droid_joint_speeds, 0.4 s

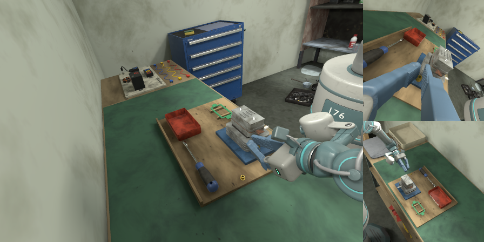R joints -20 55 95 -58 79 -42, 560 -23 954, -5 -90 -42, -97 -6 23, 9. Torso joints 243. Base. Camera 862 238 1317, -29 -77 -57, -87 46 -16

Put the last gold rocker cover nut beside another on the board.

[-0.03, 0.37, -0.21, -0.02, -0.07, 0.15, 0.93, 0.000, 0.000, 0.000, 0.000]
